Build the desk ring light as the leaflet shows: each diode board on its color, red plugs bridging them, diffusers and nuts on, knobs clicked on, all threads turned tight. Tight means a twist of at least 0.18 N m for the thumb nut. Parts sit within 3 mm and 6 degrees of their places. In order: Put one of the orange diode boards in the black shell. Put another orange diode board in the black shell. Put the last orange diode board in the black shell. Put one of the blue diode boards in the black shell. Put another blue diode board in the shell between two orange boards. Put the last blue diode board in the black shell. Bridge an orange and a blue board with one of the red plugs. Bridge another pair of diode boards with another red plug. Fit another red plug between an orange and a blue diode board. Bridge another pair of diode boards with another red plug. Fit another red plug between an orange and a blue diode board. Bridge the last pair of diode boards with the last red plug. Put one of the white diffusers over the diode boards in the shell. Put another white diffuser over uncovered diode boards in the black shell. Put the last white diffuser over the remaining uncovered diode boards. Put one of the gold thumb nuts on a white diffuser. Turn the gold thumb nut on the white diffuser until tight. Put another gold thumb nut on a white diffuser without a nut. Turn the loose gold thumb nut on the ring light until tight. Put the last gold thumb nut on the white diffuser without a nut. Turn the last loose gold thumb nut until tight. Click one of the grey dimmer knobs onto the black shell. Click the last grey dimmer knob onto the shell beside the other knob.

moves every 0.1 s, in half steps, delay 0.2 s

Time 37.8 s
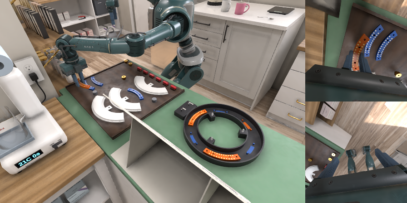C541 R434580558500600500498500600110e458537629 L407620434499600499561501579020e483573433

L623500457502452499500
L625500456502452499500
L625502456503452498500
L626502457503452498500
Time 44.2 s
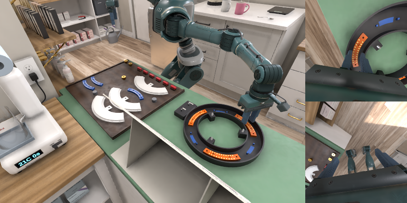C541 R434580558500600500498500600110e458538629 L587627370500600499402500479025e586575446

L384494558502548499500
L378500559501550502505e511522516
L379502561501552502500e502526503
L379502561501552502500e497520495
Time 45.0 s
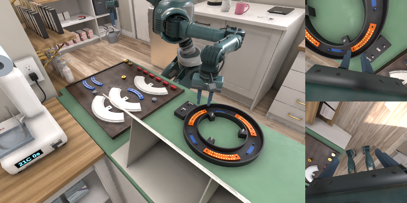C541 R434580558500600500498500600110e458537629 L542621392500600499410501544030e589578449

L381502560503552501500e457500452
L381500560501552502500e449500447
L381500560501552502500e440500444
L382502562501550502500e429498442
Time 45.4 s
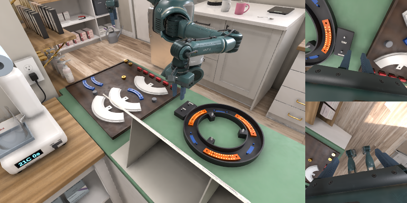C541 R434580558500600500498500600110e458538629 L517621405501600499433501574030e580578439

L381500560501550502500e415490440
L381500560500552500500e404492442
L381500560500552500500e395492446
L383500559501550502500e392490455
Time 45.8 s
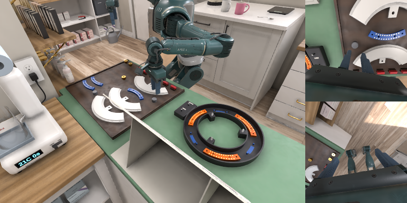C541 R434580558500600500498500600110e458538629 L488621419500600499470501595030e562577427

L384502558501550502500e383492464
L382500557501550502500
L383500559500550500500
L383500559500550500500
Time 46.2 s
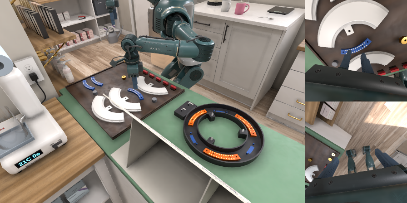C541 R434580558500600500498500600110e458538629 L466621430500600500502500600030e537575419

L383500559499552503500
L382500557499552503500
L383500556498550501500e376490532
L383502556498550501500e379488542
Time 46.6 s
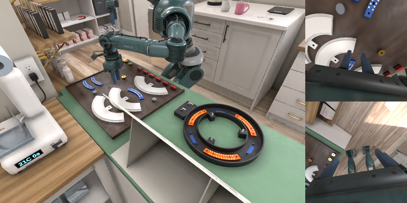C541 R434580558500600500498500600110e458538629 L441621443500600500539500592030e509574421

L393504552499546503500
L405510546499540503500
L435516530499526503500
L466520514498514501500
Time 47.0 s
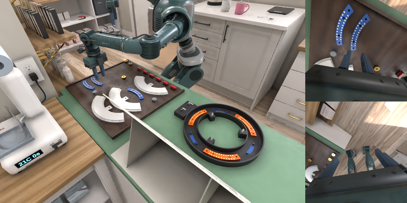C541 R434580558500600500498500600110e458538629 L418622455500600500568500573030e486572430

L487514502500506500500
hold
hold
hold
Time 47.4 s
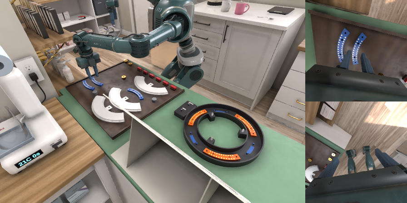C541 R434580558500600500498500600110e458538629 L411625459500600500575500566030e482573433

hold
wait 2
L499508498
L499516498
L499524498
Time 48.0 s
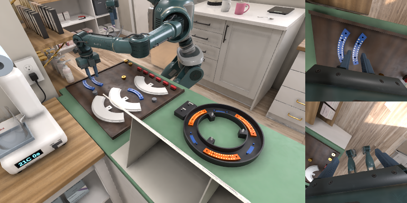C541 R434580558500600500498500600110e458538629 L411626458500600500575500566030e482574433

L499528498
L500526500
L502520499
L502512499
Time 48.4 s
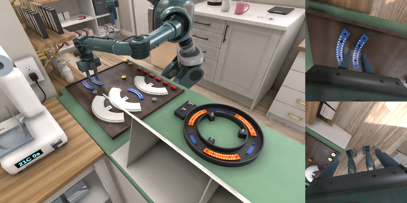C541 R434580558500600500498500600110e458538629 L411631458500600500575500566030e482575433

L500506500
hold
hold
L500500500501498502480
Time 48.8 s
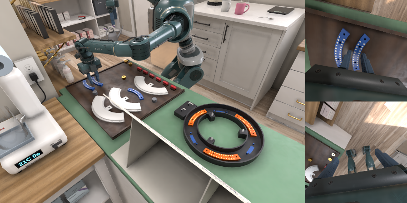C541 R434580558500600500498500600110e458538629 L411633458500600500575500566030e482576433

hold
L500500500500500500500
hold
hold
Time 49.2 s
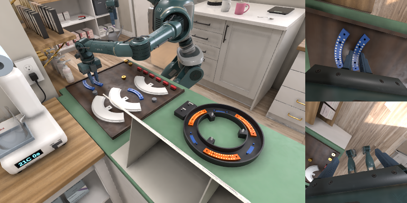C541 R434580558500600500498500600110e458538629 L411633458500600500575500566020e482576433

hold
L500488500
L502470496
L514450488500502500500
L531440474500504500500e532476480
